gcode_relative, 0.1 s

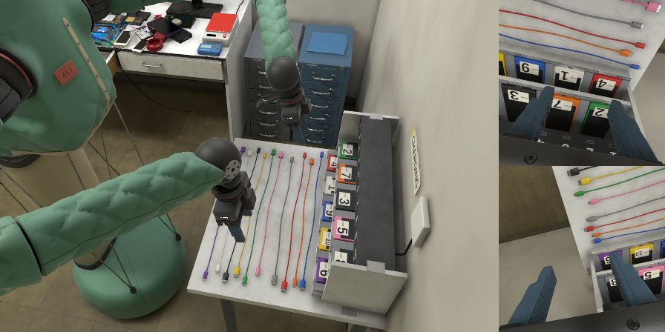R 696 -310 317, 19 0 -98, -1 100 -1, 60. L 775 78 246, 30 0 -95, -2 100 0, 60. Base. Camera 842 -772 1080, -17 63 -76, 97 23 -3

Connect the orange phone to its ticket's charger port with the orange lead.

T1 G91 G1 X11.0 Y16.4 Z-10.9 A-0.1 B-1.0 C0.0 S59.7
T2 G91 G1 X0.1 Y-0.5 Z-0.1
